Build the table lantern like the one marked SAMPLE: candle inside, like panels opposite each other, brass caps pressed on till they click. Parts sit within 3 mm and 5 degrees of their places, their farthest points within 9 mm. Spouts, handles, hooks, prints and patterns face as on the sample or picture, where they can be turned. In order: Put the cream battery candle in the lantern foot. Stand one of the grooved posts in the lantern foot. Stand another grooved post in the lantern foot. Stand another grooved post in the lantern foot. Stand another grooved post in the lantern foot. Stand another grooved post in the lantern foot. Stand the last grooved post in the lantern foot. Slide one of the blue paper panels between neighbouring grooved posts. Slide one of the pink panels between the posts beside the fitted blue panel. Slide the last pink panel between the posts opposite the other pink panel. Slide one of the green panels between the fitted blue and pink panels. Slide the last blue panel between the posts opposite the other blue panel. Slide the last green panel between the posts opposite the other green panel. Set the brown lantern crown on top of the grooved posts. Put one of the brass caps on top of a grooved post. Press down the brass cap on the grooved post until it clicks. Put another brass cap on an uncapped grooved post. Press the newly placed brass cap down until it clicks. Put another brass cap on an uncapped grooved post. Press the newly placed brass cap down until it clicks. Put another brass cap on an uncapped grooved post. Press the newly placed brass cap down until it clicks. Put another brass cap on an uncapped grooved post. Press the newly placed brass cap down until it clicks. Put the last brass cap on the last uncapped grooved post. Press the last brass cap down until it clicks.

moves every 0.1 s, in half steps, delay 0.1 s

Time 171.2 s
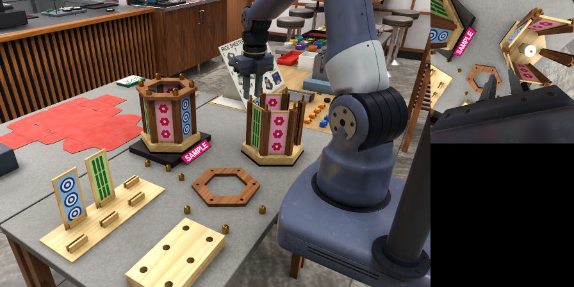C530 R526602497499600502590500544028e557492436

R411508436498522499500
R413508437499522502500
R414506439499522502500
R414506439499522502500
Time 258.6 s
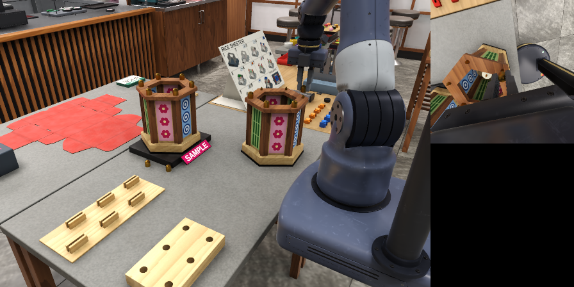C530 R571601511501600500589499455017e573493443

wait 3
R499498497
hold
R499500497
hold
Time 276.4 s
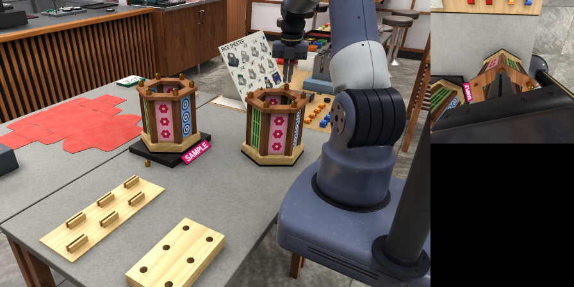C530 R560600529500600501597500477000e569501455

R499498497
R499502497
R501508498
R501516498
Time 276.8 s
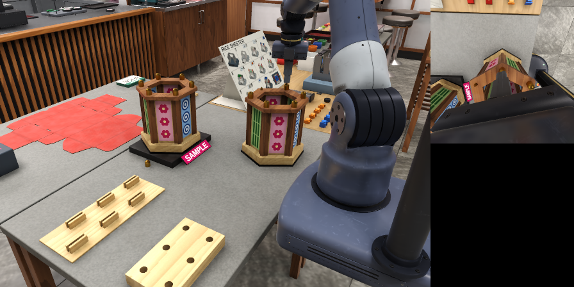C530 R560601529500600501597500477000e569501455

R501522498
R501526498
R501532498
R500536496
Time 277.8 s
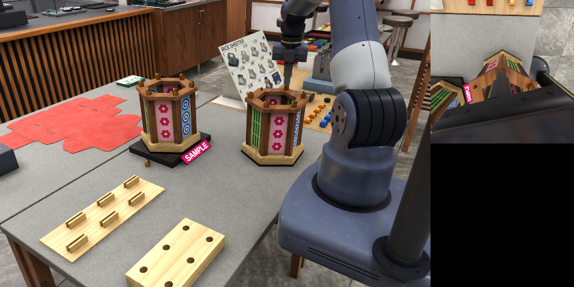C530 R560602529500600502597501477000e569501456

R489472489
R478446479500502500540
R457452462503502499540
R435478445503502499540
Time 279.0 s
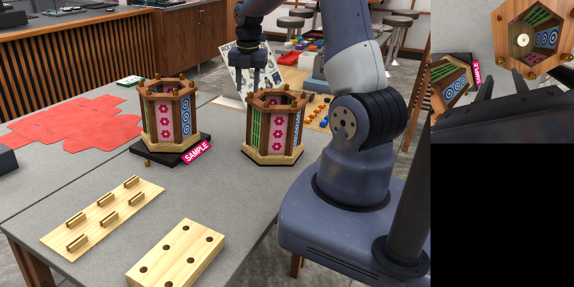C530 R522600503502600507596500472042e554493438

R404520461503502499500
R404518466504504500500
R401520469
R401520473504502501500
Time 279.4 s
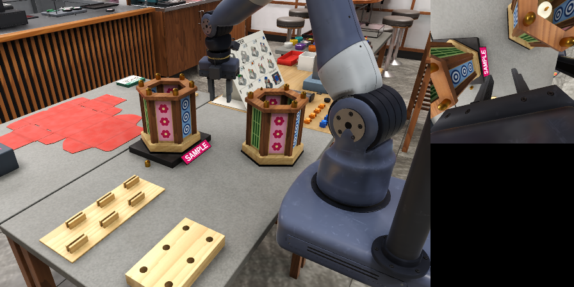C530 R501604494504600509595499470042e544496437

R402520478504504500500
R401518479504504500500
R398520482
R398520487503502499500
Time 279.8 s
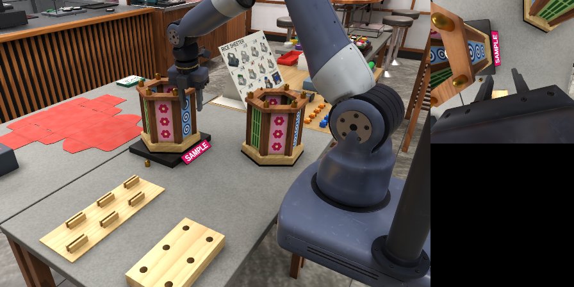C530 R479609489505599512594500467042e530504437

R398520491504504500500
R398520493504504501500
R413520497504502501500
R429526501504502501500
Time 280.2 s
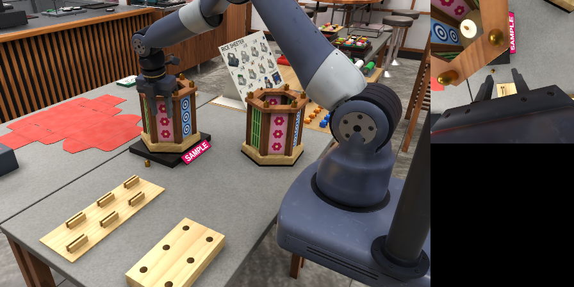C530 R456613487506599514594500465042e516516438

R454550502504502501500
R474578501504502500500
R487598501504502500500
R491600501504504501500
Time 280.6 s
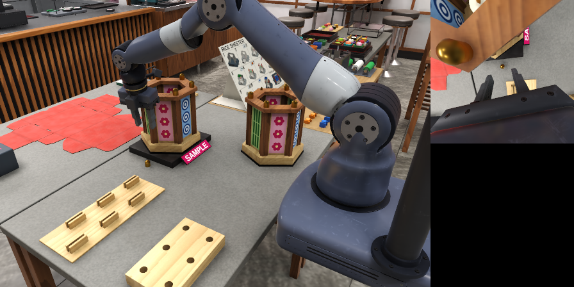C530 R445625487507598517593500463042e507529440

R496590500
R497572501502502501500
R500552500
R500530500
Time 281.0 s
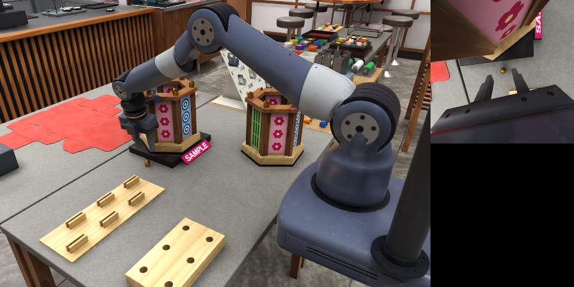C530 R443644487507598518592501461042e501541442

R502514501502500501500
R502508501
hold
hold
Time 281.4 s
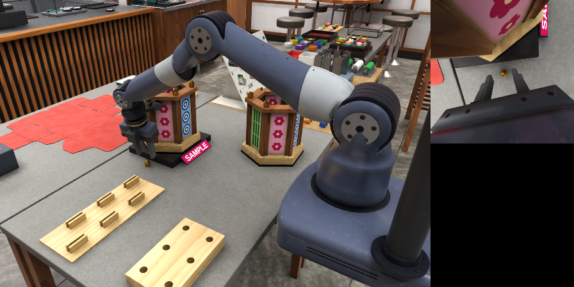C530 R443649487507598519592501461042e500544442

hold
hold
hold
R504498501
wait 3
R503508499
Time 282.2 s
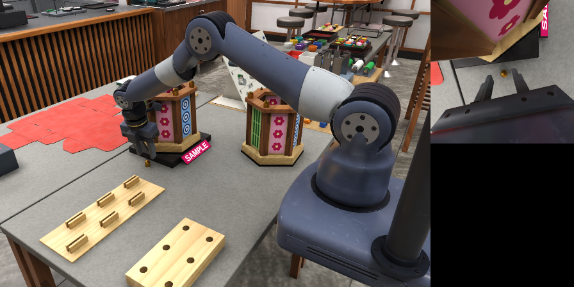C530 R443649487507598519592501461042e500544442

R503520497501502498500
R505530498
R504534500
R502524501
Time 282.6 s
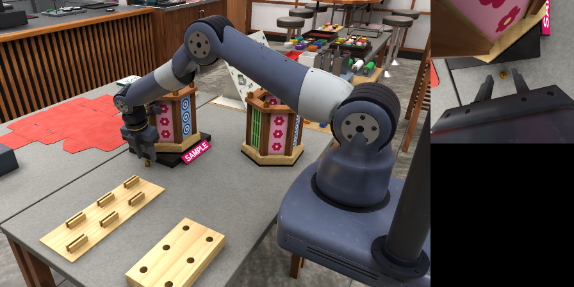C530 R443653487508598519592500460042e499547442

R503514499
R500504500
hold
hold
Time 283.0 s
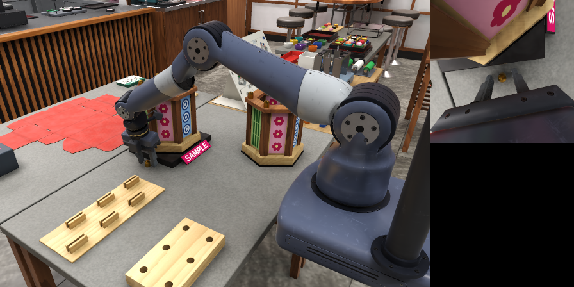C530 R443657487508598520592500460042e498550443

R503498499500500500460
R503498499500500500460
R503498499500500500464
hold
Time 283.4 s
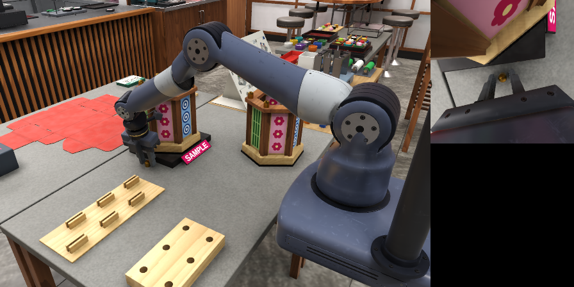C530 R443657487508598520592500460027e498550443

hold
hold
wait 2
R502482501
R502462501
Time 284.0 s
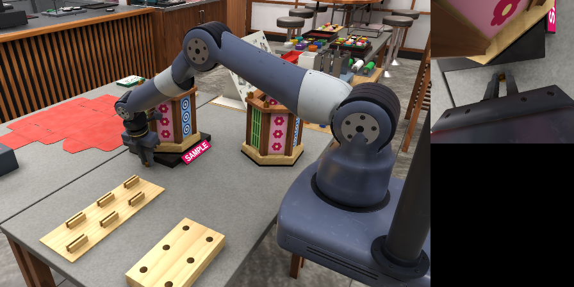C530 R443657487508598520592500460016e498550443

R506432500
R511412500
R513394501
R513392499
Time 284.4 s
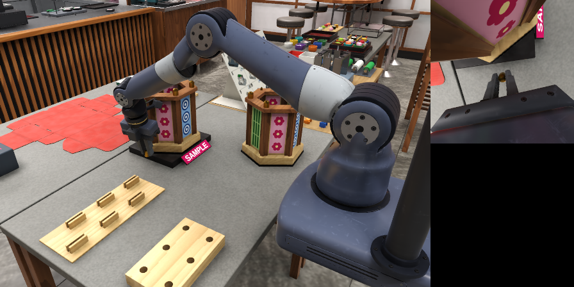C530 R444644487508598520592501460016e501540441

R517394500
R522398500
R534422500
R549442501
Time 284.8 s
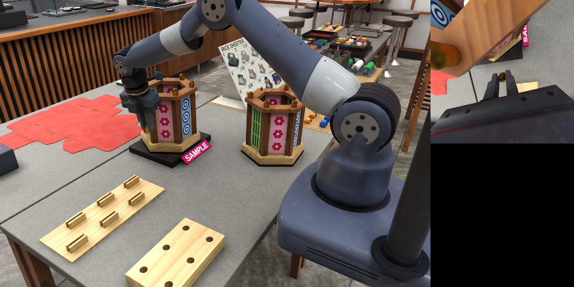C530 R447622487508598520592501460016e508525438

R573460504
R593468508
R605472512
R606472515
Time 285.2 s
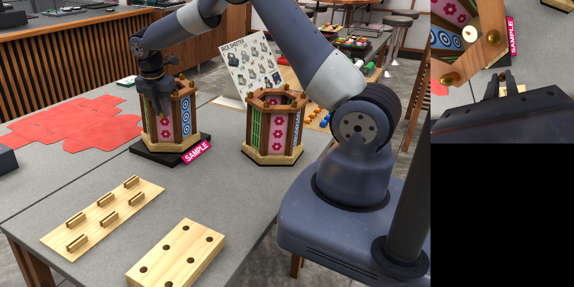C530 R462612488508598520592501460016e519512437

R605472521
R603472527
R601474532498500499500
R598474535
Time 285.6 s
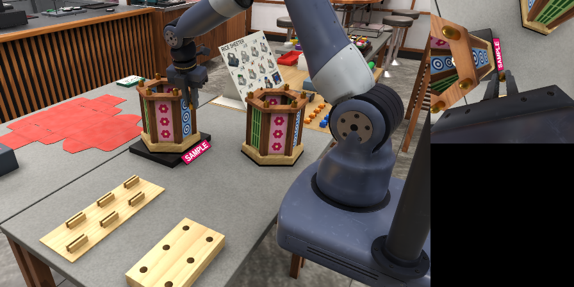C530 R484606492508598520592501460016e533501436

R596472541
R592472544
R590474549
R587476552500500500500
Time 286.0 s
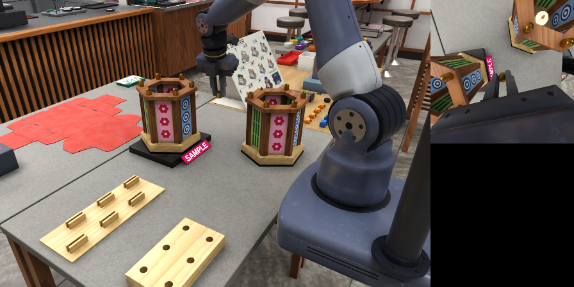C530 R505601501508598519592500460016e545495437

R587480559
R581486563
R579492567
R574498569
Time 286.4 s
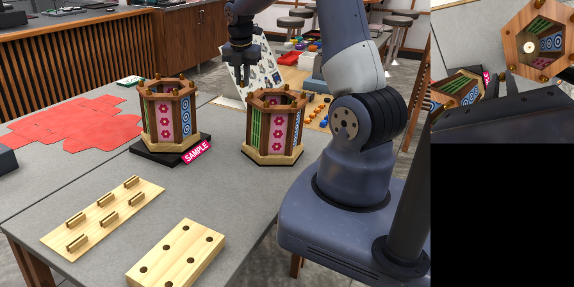C530 R524597514507598519592501460016e554494440

R565508561
R551514552
R529518530502500501500
R512520513
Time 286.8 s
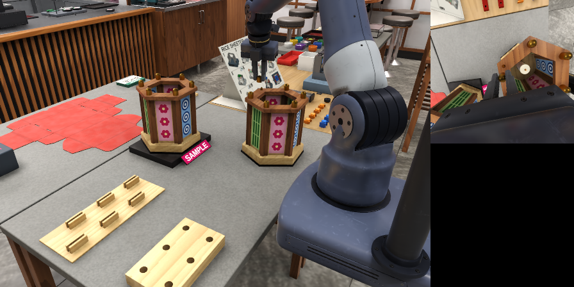C530 R537598527508598519592500460016e558498448

R503514503
R500508500
R501502498
hold
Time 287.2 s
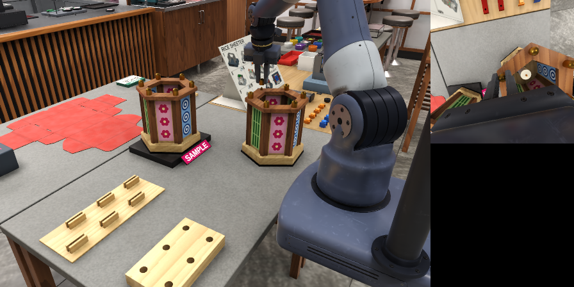C530 R539601530507598519592501460016e558499450

hold
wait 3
R499500497
hold
hold
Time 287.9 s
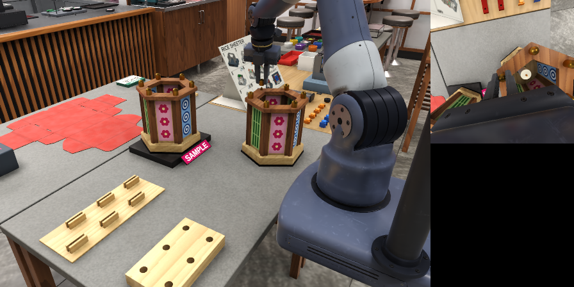C530 R539602529507598519592501460016e558499450

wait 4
R503504499500502500500
R503512499
R503516499
R503516499
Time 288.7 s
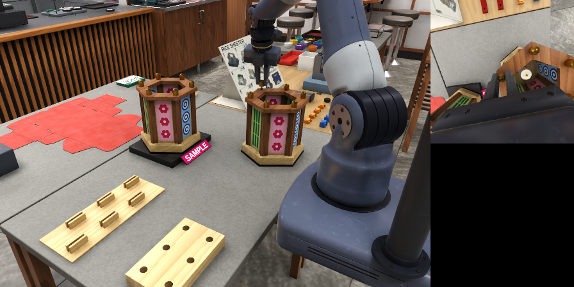C530 R539603529507598519591501460016e558500451

R503512499
R501508498
hold
R501502498
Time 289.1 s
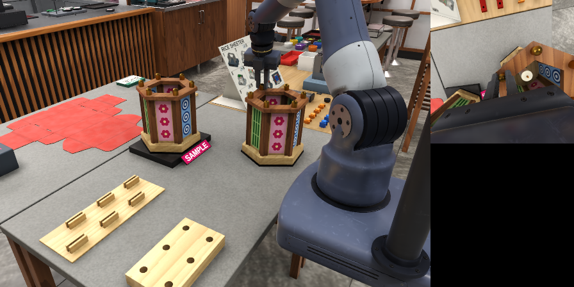C530 R539606529507598519591501460016e558501452

hold
hold
R501502498500500500510
R501502498500500500508
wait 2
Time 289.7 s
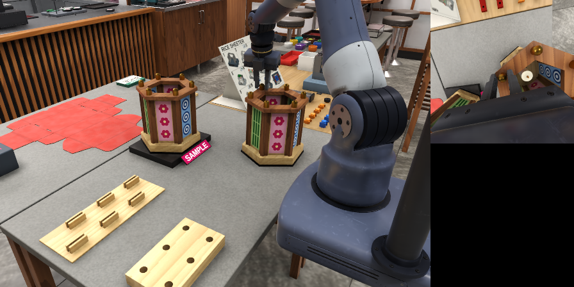C530 R539606529508598519591501459024e558501452

R501492498493500502500
R500482496485500505500
R500476496477502509500
R498474495474500512500
R499478497479500509500
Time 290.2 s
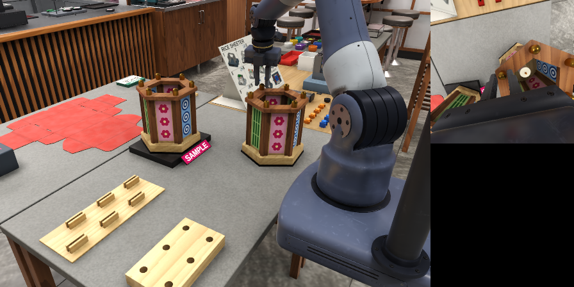C530 R539603529504599510591500459024e559502454

R499488497
hold
hold
R501500498500500500475
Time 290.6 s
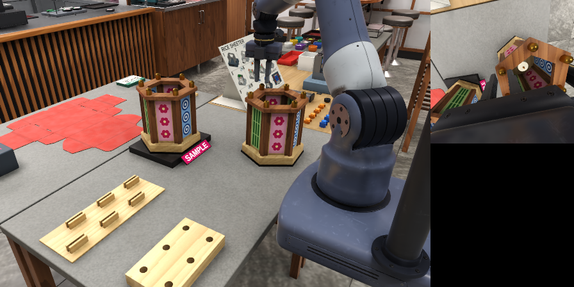C530 R539600528500600500591500459024e559503456

hold
hold
hold
hold
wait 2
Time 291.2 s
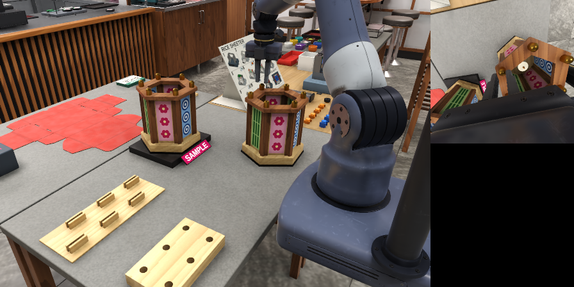C530 R539600528500600500591500459015e559503456

hold
hold
hold
R501502498
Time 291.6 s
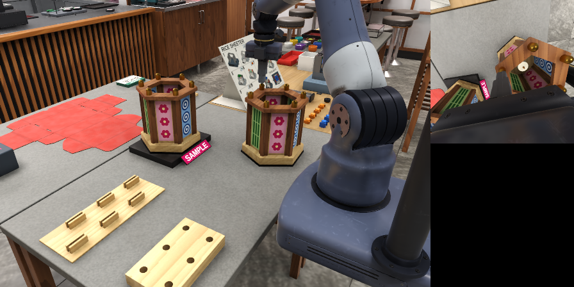C530 R539600528500600500591500459000e559503456

R503508499
R503516499
R501522498
R501526498
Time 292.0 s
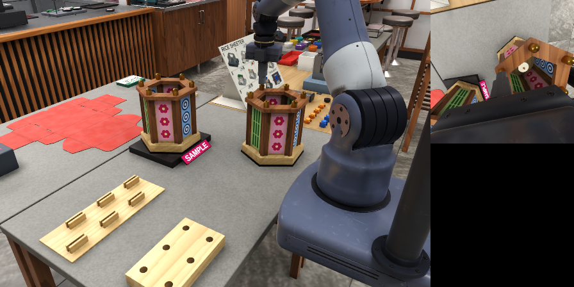C530 R539602529500600501591500459000e559504457

R501532498
R501536496
hold
hold
